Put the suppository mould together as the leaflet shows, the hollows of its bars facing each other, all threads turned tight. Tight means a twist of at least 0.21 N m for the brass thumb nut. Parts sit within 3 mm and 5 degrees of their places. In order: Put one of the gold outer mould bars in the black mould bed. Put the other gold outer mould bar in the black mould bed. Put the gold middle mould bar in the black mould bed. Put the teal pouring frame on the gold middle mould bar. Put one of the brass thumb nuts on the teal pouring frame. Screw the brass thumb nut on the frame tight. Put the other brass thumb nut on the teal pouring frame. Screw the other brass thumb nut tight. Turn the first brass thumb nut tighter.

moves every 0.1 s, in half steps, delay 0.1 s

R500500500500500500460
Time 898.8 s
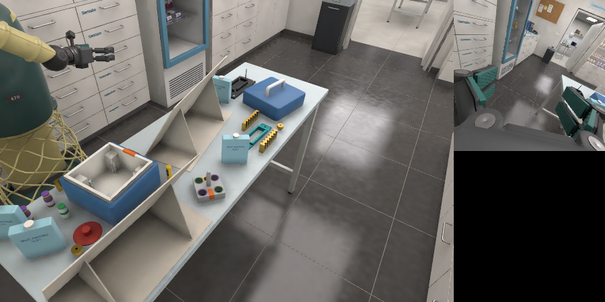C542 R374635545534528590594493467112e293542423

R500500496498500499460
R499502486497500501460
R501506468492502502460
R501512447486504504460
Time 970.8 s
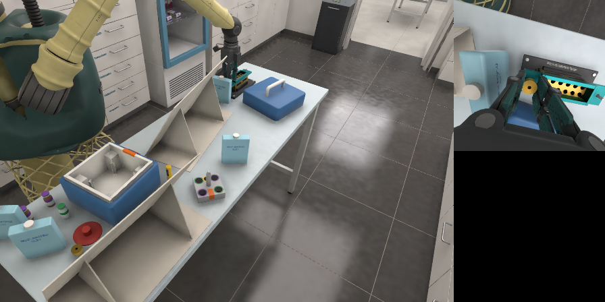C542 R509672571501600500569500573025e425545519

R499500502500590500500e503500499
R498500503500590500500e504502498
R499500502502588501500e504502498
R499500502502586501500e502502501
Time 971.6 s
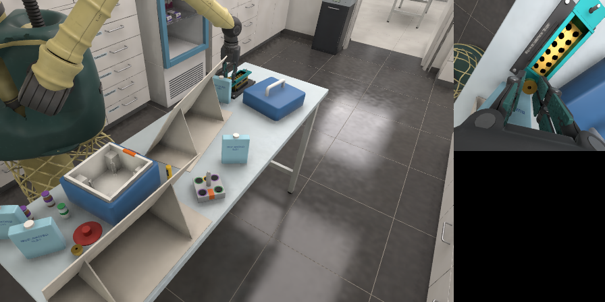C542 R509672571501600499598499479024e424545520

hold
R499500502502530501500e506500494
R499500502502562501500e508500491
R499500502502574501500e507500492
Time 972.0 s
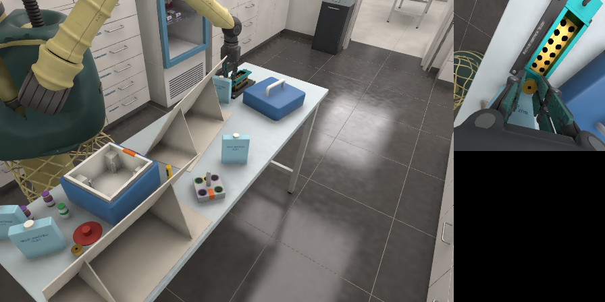C542 R509672571501600499593499463024e424545520

R499500502502570501500e506502494
R498500503502544501500
hold
hold
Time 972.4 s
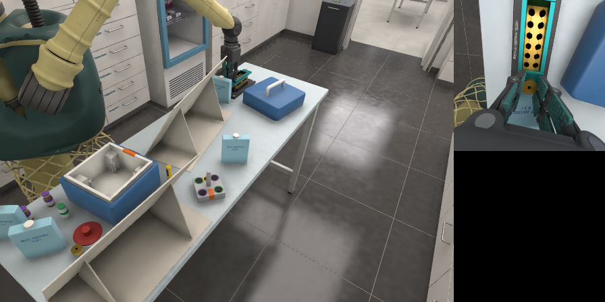C542 R509672571500600499570499429024e424545520

R499500502502492501510
R499500502502478501500e516500477
R499500502500442500500
R500500500500408500500e541504434
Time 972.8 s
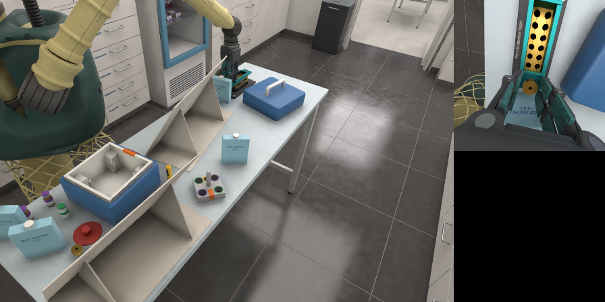C542 R508672572500600499579499438035e426545518

R501498498500392500500
R501498498500388500500
R498500499500388500500e547518428
R500500500500392500500
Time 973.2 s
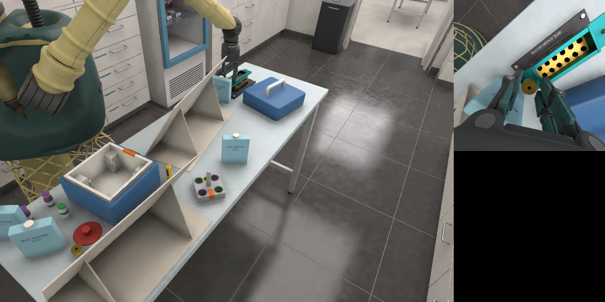C542 R508672572501600499599499514035e434547505

R501500498500390500500e548528431
R500500500500390500500
R500500500499390502500
R500500500499390502500e544540442
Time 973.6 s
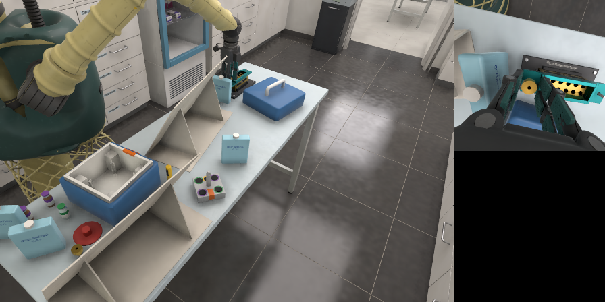C542 R509672571501600499556500583035e444552490

R500500500500390500500
R499502497500392500500e539542446
R497500501500390500500
R500500500500392500500e534544458
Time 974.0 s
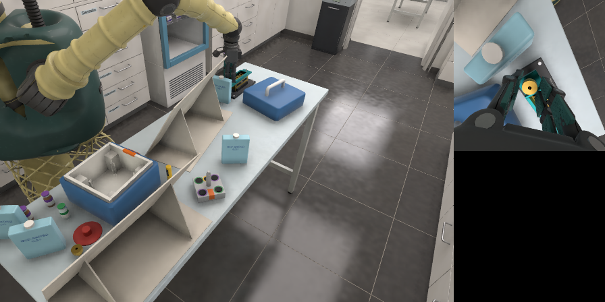C542 R508672571501600499477501597035e453561478

R500500500500390500500
R500502500500390500500e530546465
R499500502500392500500
R500500500500392500500e526544471
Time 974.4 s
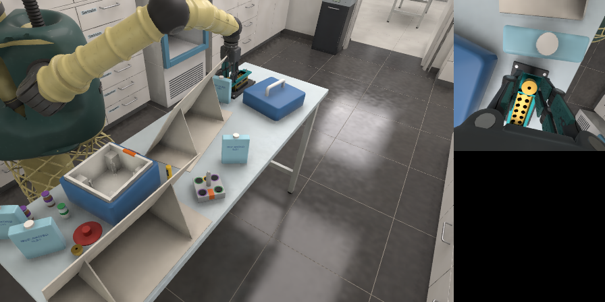C542 R508672571501600500413501549035e460570470

R500500500500390500500
R500502500500390500500e521544476
R500500500500392500500
R498500499500394500500e517538482
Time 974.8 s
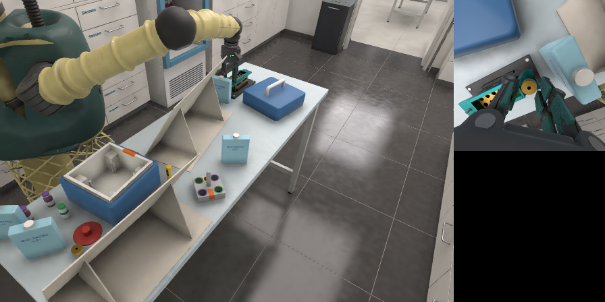C542 R509672572500600500405500468035e465579464

R497500501500396500500
R500502500500396500500e515538486
R500500500500396500500
R500500500500396500500e513534489
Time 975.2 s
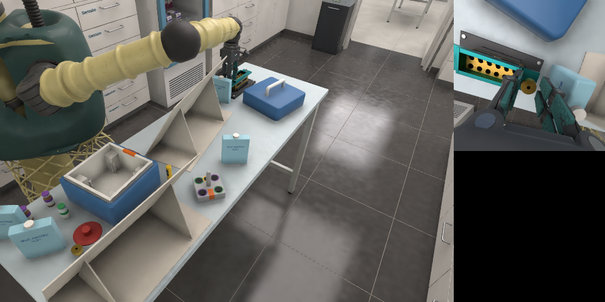C542 R509672571500600500456500410035e469587461

R499500502500396500500
R500502500500396500500e512532491
R500500500500424500500
R500500500500464500500
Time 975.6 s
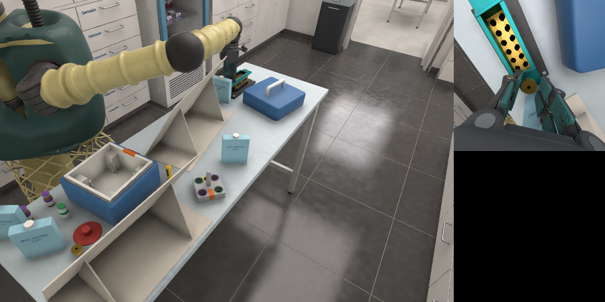C542 R509672571500600499530499405035e471594459

hold
hold
R500500500500502500465
R500500500500508500500
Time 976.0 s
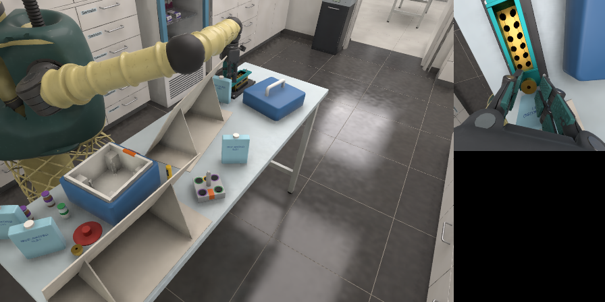C542 R509672572500600499538499408035e472595458

R500498500500522500500
R499498497500554500500e495486501
R499498497500586500500e492480505
R499498497498602499500
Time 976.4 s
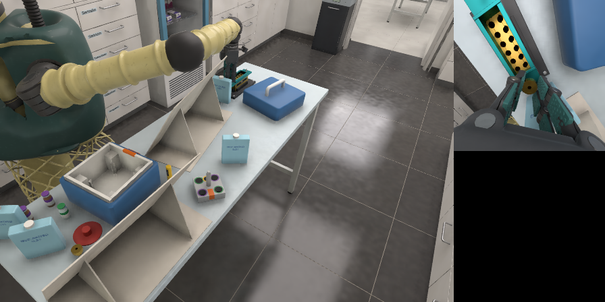C542 R508672572500600500511500401025e471594459

R499498497498606499500e489470510
R499498497500606500500
R499498497499606502500
R499498497497606501500e485464517
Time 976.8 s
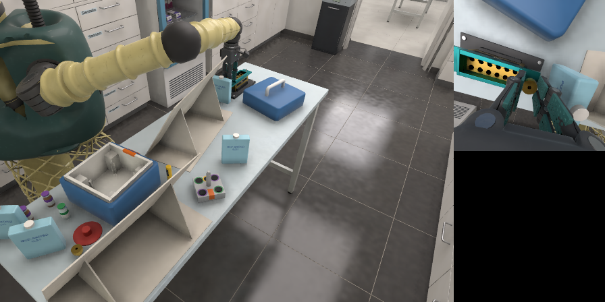C542 R508672572500600501437500422025e469588461

R499498497497606501500
R499498497497606501500e482462519
R499498497497604501500
R499498497497606501500e479460524
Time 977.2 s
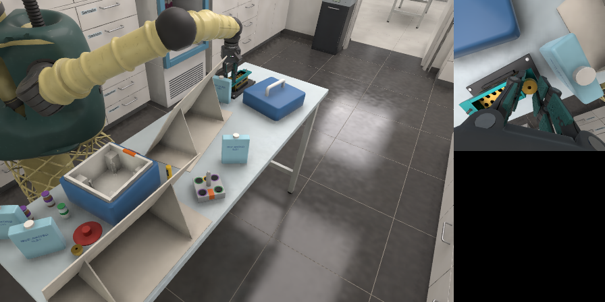C542 R509672572500600501401500489025e465580464

R499498497497606501500
R498498499499606502500e476458528
R498498499499606502500
R498498499499606502500e473458533
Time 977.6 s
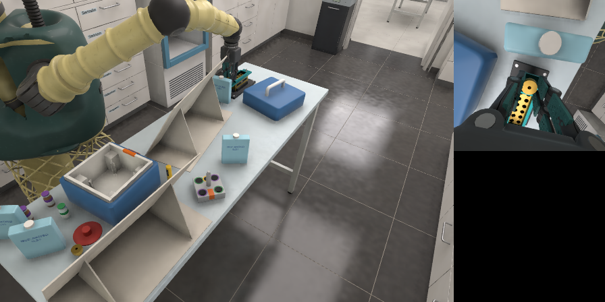C542 R509672572501600500422500563025e461571469

R498498499499606502500
R498498499499606502500e469460540
R498498499499604502500
R497498501499604502500e466462545
